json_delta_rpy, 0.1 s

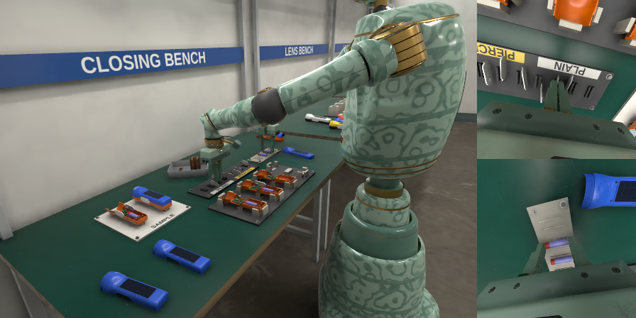R 454 -229 28, 0 0 -100, -93 36 0, 45. L 579 114 30, 0 0 -100, 36 93 0, 1. Base. Camera 248 1013 452, 25 -90 -35, -97 -25 -5

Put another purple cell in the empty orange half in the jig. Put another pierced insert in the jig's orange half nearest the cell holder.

{"right": {"position": {"x": 0.2, "y": 0.0, "z": 3.7}, "grip": 0.33}, "left": {"grip": 0.00}}
